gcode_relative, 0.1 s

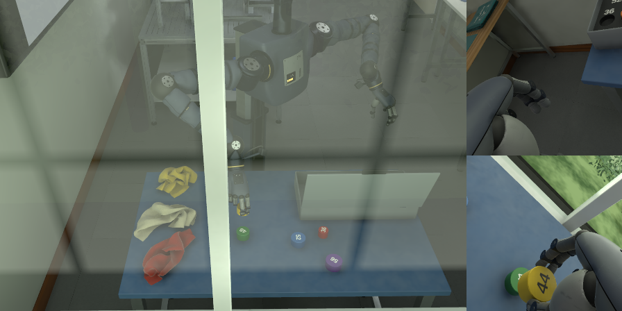R 297 -495 121, 0 0 -100, 79 -62 0, 37, tips 15 21 124, 24 73 125, 7 73 125, -10 42 56, -22 41 51. L 396 280 163, 0 0 -100, -100 1 0, 60, tips 15 -9 124, 24 -84 125, 7 -85 125, -10 -40 66, -21 -39 60. Base. Camera 1127 -1390 1272, -56 57 -60, 72 69 -2

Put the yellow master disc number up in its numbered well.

T1 G91 G1 X5.8 Y18.8 Z0.8 A0.2 B0.1 C1.9 S21.9
T2 G91 G1 X0.0 Y0.0 Z0.0 A0.0 B0.0 C0.0 S60.2
